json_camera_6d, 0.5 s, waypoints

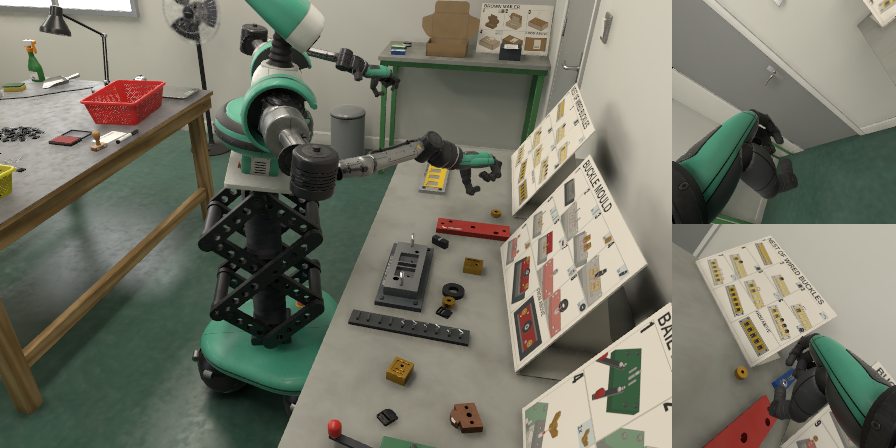R 389 -94 1366, 47 77 43, 83 -55 8, 20, tips 17 22 107, 17 71 107, 7 43 74, -10 40 66, -21 39 59. L 197 -492 2002, 36 63 69, -91 40 10, 14, tips 17 -27 106, 17 -67 108, 6 -44 74, -10 -40 66, -21 -39 60. Base. Camera 731, -1 -86 -51
{"right": {"position": [0.389, -0.094, 1.366], "rotation": [-0.296, -0.319, 0.900, 0.831, -0.551, 0.078], "gripper": 0.020, "thumb": [0.017, 0.022, 0.107], "index": [0.017, 0.071, 0.107], "middle": [0.007, 0.043, 0.074], "ring": [-0.010, 0.040, 0.066], "little": [-0.021, 0.039, 0.059]}, "left": {"position": [0.197, -0.492, 2.002], "rotation": [0.210, 0.663, -0.719, -0.911, 0.400, 0.103], "gripper": 0.014, "thumb": [0.017, -0.027, 0.106], "index": [0.017, -0.067, 0.108], "middle": [0.006, -0.044, 0.074], "ring": [-0.010, -0.040, 0.066], "little": [-0.021, -0.039, 0.060]}, "base": [0.000, 0.000, 0.000]}

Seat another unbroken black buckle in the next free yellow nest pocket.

{"right": {"position": [0.331, -0.035, 1.264], "rotation": [0.033, -0.417, 0.908, 0.911, -0.361, -0.199], "gripper": 0.020, "thumb": [0.017, 0.022, 0.107], "index": [0.017, 0.071, 0.107], "middle": [0.007, 0.044, 0.073], "ring": [-0.010, 0.040, 0.065], "little": [-0.021, 0.040, 0.059]}, "left": {"position": [0.196, -0.492, 2.002], "rotation": [0.211, 0.663, -0.718, -0.911, 0.400, 0.102], "gripper": 0.014, "thumb": [0.016, -0.027, 0.106], "index": [0.017, -0.067, 0.108], "middle": [0.006, -0.044, 0.074], "ring": [-0.010, -0.040, 0.066], "little": [-0.021, -0.039, 0.060]}, "base": [0.000, 0.000, 0.000]}
